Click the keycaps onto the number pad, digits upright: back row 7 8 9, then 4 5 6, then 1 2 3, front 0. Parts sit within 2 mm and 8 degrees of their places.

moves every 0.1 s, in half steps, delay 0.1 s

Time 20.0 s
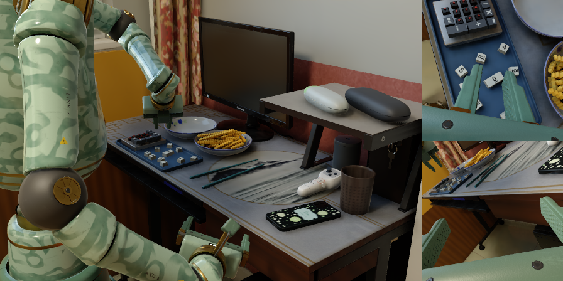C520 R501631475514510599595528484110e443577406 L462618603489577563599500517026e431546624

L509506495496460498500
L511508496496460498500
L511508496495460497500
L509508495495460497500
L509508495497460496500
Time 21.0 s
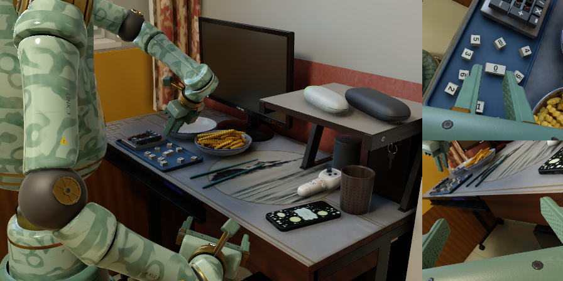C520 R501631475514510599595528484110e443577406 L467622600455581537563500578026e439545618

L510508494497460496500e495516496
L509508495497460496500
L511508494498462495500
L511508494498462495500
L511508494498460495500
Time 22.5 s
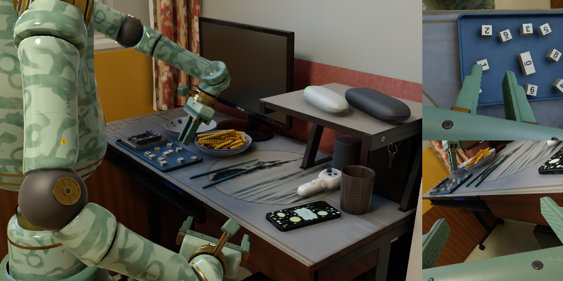C520 R501631475514510599595528484110e443577406 L477629596456588481460500592026e437549618

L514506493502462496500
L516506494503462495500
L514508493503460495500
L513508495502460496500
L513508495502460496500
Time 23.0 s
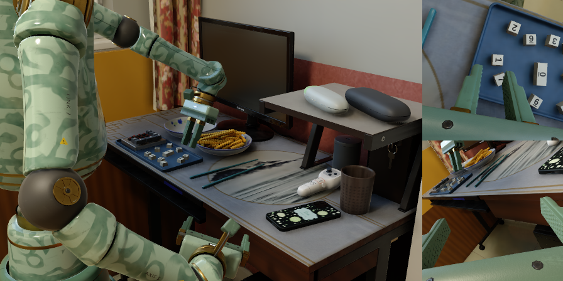C520 R501631475514510599595528484110e443577406 L481631594468589469430500572026e434550620

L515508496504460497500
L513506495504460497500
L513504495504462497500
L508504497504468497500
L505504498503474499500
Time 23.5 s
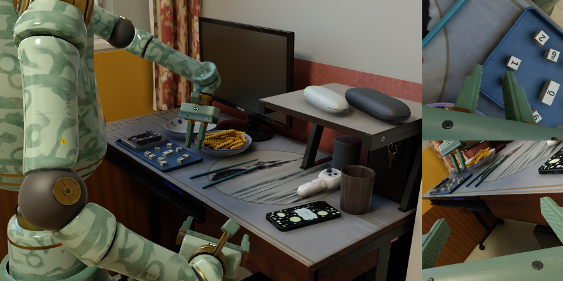C520 R501631475514510599595528484110e443577406 L485633593482591462410500543026e430551623

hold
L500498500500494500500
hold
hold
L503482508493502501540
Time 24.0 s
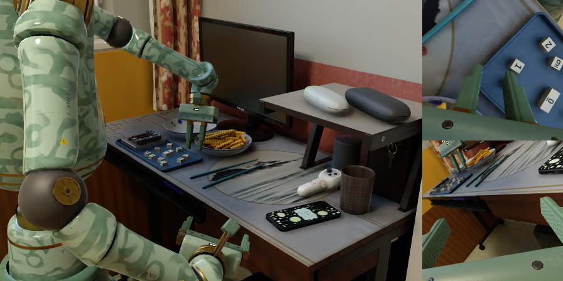C520 R501631475514510599595528484110e443577406 L485633593486591461406500534026e428551624

L508462517482502505540
L511440529473500510540
L512428535465500512540
L511434532468500511527
L508456521474500508500
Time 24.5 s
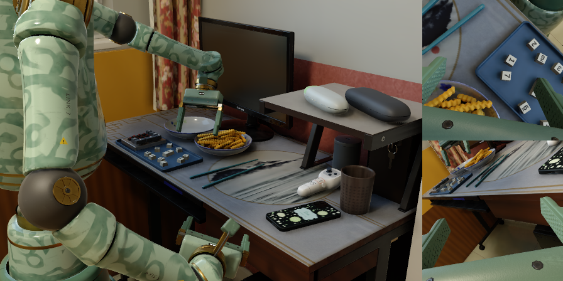C520 R501631475514510599595528484110e443577406 L487620599480580444406501535110e431548624

L504478511485500504500
L501492503
L498498499
hold
L497502501502500501460
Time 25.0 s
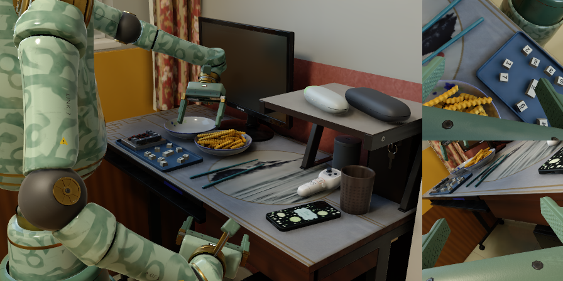C520 R501631475514510599595528484110e443577406 L488616601478574437406501535109e435547621

L494510499506498501460
L487520494512496499460
L476538489520494496460
L468552487525494494460
L465558486526494492486
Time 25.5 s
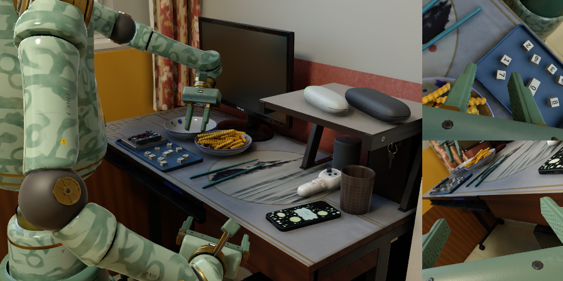C520 R501631475514510599595528484110e443577406 L485622599481581445405499532028e430548624

L467554486526492492500
L474542490523492493500
L486524493519494493500
L493512497
hold
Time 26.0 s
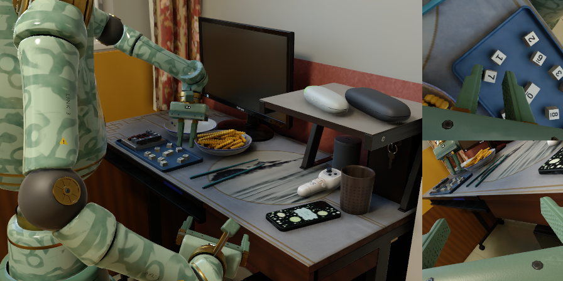C520 R501631475514510599595528484110e443577406 L478633597489591461403499526025e421550628

hold
hold
hold
L500514500
L501528498501502498500
L499530497
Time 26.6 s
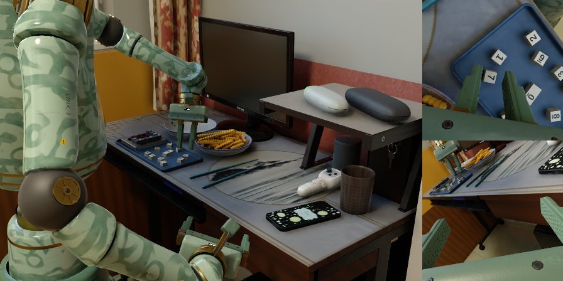C520 R501631475514510599595528484110e443577406 L478635597489591461403499526025e421550628

L498522499
L498512499
L500506500
hold
hold
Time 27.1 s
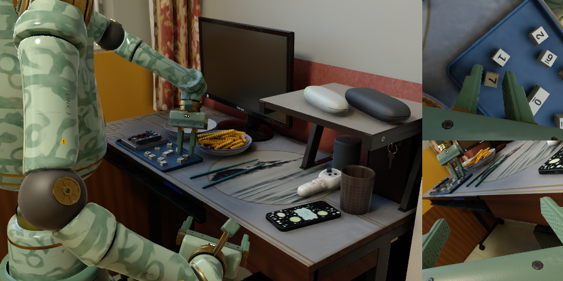C520 R501631475514510599595528484110e443577406 L478640596489592461404500527025e421553626

hold
L500498500498500499475
hold
L500500500500500500500
L498500499
hold
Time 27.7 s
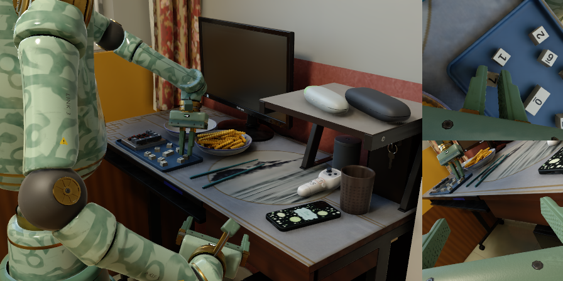C520 R501631475514510599595528484110e443577406 L478639596489591461404500527014e421553626

hold
hold
L500482500500508500500
L497464501500518500500
L493452506500528500500
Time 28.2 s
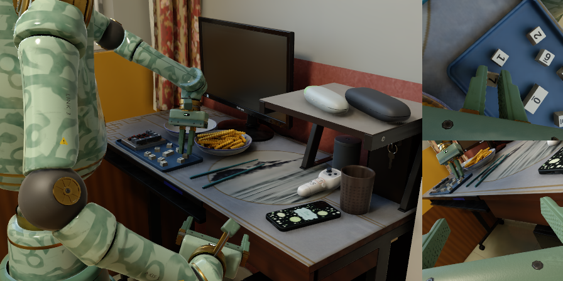C520 R501631475514510599595528484110e443577406 L478637596488591461405501530014e421553626

L489454510499536502500
L483464516499540502500
L476476522499540502500
L473488529500540500500
L470496530500542500500
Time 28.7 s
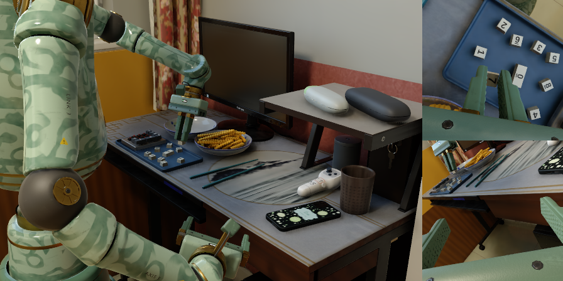C520 R501632475514510599595528484110e443577406 L474628601476591467420500560014e422548629

L470500530500542500500
L472500531500540500500
L472500531502540501500
L470500530502540501500
L470498530500540500500
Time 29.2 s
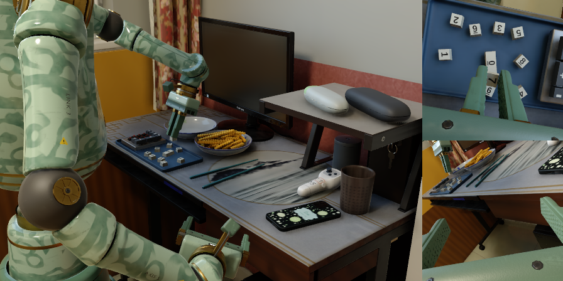C520 R501631475514510599595528484110e443577406 L467628609466591478447500585014e421547630

L471498533500540500500
L471500533500540500500
L472500531501540503500
L472500531501540503500
L474500532500540500500
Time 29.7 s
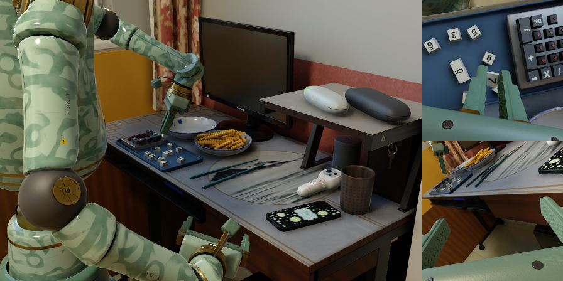C520 R501631475514510599595528484110e443577406 L459628617460591492481500598014e417546632

L472500531500540500500
L472498531500542500500
L474498532500542500500
L474498532500540500500
L474500532502540501500
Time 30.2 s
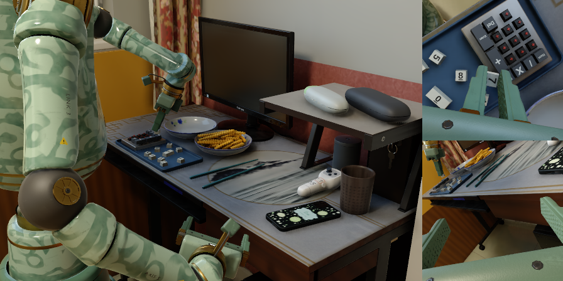C520 R501631475514510599595528484110e443577406 L453628626460591507518501598014e412545634

L474500532502540501500
L474500532500540500500
L474498532500540500500
L474500532500540500500
L475502530500540500500
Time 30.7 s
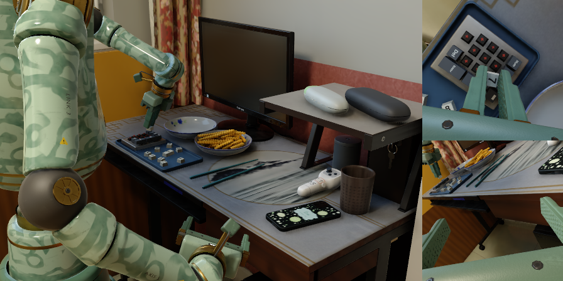C520 R501631475514510599595528484110e443577406 L446628634465591521552500585014e404543637

L478504527500540500500
L482506525500540500500
L487506518500534500500
L492504512500526500500
L495502506500514500500
